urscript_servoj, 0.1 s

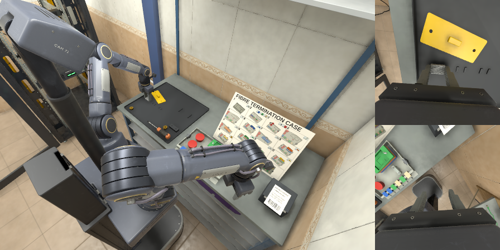R joints 30 -17 -1 114 -18 73 3, 242 -399 253, 0 0 -100, -50 -86 0, 56. L joints 34 40 9 86 -32 50 -6, 474 434 23, -1 0 -100, 2 -100 0, 35. Torso joints 575. Base. Camera -68 -456 902, 48 44 -76, 69 -72 2
servoj([0.5206, -0.2999, -0.0147, 1.9925, -0.3119, 1.2761, 0.0554]) # right
rq_move(126) # right
servoj([0.5907, 0.6907, 0.1605, 1.5079, -0.5573, 0.8671, -0.1057]) # left
rq_move(173) # left
set_torso([0.575])
set_base([0.000, 0.000, 0.0000])

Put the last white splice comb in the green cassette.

servoj([0.5208, -0.3003, -0.0156, 1.9930, -0.3117, 1.2756, 0.0544]) # right
servoj([0.5872, 0.6643, 0.1664, 1.5078, -0.5467, 0.8937, -0.1130]) # left
rq_move(185) # left
set_base([0.000, 0.000, 0.0002])
